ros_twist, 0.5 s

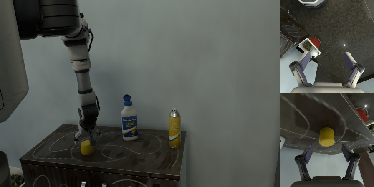R 551 -428 582, 53 -5 -85, 9 100 0, 84. L 563 247 906, 0 0 -100, 0 100 0, 96. Camera -487 -120 1125, 82 -48 -30, -52 -85 -5

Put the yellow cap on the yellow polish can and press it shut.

right_twist: {linear: {x: 0.023, y: -0.004, z: -0.044}, angular: {x: 0.00, y: 0.00, z: 0.02}}
right_gripper: {position: 0.084}
left_twist: {linear: {x: 0.000, y: 0.000, z: 0.000}, angular: {x: 0.00, y: 0.00, z: 0.00}}
left_gripper: {position: 0.096}
